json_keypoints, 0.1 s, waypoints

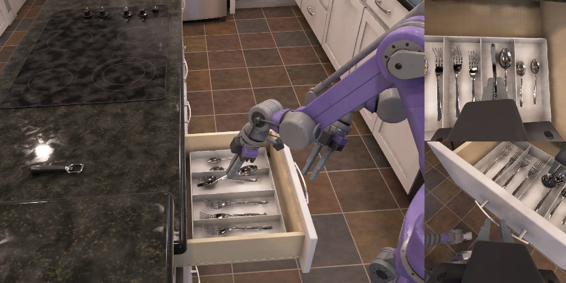R 329 100 93, 10 56 -82, 98 -18 -1, 18. L 510 234 83, 33 19 -93, 75 -65 13, 5. Camera -2 867 911, 51 -56 -66, -75 -66 -2
{"right": {"points": [317.2, 32.3, 191.4, 310.1, 103.2, 93.0, 347.5, 96.5, 92.8]}, "left": {"points": [470.8, 210.6, 193.8, 519.2, 225.7, 84.3, 500.5, 242.1, 81.2]}}

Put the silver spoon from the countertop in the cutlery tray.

{"right": {"points": [317.3, 32.4, 191.2, 310.2, 103.3, 92.8, 347.5, 96.6, 92.6]}, "left": {"points": [473.9, 210.6, 139.9, 520.1, 227.3, 30.0, 505.2, 240.4, 27.5]}}
